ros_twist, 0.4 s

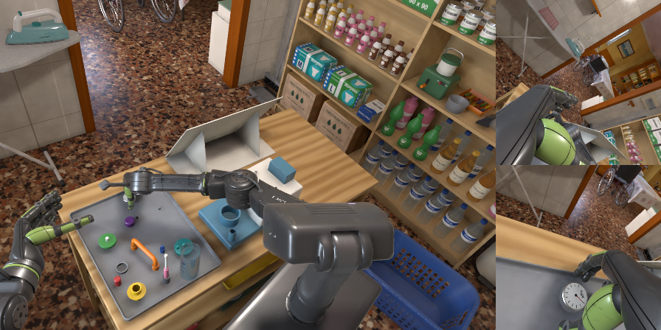R 706 -108 35, 8 10 -99, 85 -52 2, 66, tips 15 6 124, 24 87 126, 6 87 125, -10 41 66, -21 39 59. L 483 163 432, 7 -100 0, -97 -7 25, 96, tips 15 12 123, 21 -106 124, 4 -106 125, -13 -107 122, -28 -104 102. Base. Camera -7 330 1060, 38 -60 -71, -75 -65 15

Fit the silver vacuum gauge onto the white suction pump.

right_twist: {linear: {x: 0.001, y: 0.000, z: -0.002}, angular: {x: 0.00, y: 0.00, z: 0.00}}
right_gripper: {position: 0.055}
right_thumb: {thumb_x: 0.000, thumb_y: 0.016, thumb_z: 0.000}
right_index: {index_x: 0.000, index_y: -0.010, index_z: 0.000}
right_middle: {middle_x: 0.000, middle_y: -0.013, middle_z: 0.000}
right_ring: {ring_x: 0.000, ring_y: 0.000, ring_z: 0.000}
right_little: {little_x: 0.000, little_y: 0.000, little_z: 0.000}
left_twist: {linear: {x: 0.000, y: 0.000, z: 0.000}, angular: {x: 0.00, y: 0.00, z: 0.00}}
left_gripper: {position: 0.096}
left_thumb: {thumb_x: 0.000, thumb_y: 0.000, thumb_z: 0.000}
left_index: {index_x: 0.000, index_y: 0.000, index_z: 0.000}
left_middle: {middle_x: 0.000, middle_y: 0.000, middle_z: 0.000}
left_ring: {ring_x: 0.000, ring_y: 0.000, ring_z: 0.000}
left_little: {little_x: 0.000, little_y: 0.000, little_z: 0.000}
cmd_vel: {linear: {x: 0.000, y: 0.000}, angular: {z: 0.000}}
